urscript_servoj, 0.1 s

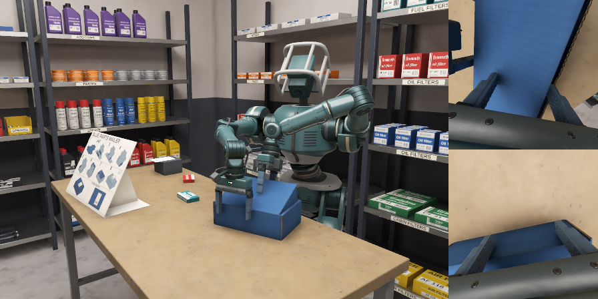R joints 94 0 -101 39 -81 84 41, 617 -44 865, 5 -1 -100, -5 -100 1, 100. L joints 119 12 -118 98 -82 63 -12, 489 14 912, 32 0 -95, -94 5 -32, 80. Torso joints 298. Base. Camera 1593 477 1303, -85 -48 -20, -49 87 -1
servoj([1.6363, 0.0055, -1.7662, 0.6815, -1.4158, 1.4686, 0.7148]) # right
rq_move(23) # right
servoj([2.0846, 0.2135, -2.0638, 1.7088, -1.4377, 1.1003, -0.2009]) # left
rq_move(70) # left
set_torso([0.298])
set_base([0.000, 0.000, 0.0000])

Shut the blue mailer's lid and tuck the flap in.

servoj([1.6357, 0.0040, -1.7659, 0.6789, -1.4151, 1.4696, 0.7082]) # right
servoj([2.0760, 0.2113, -2.0639, 1.6972, -1.4292, 1.1032, -0.2122]) # left
rq_move(73) # left
set_base([0.000, 0.000, -0.0002])
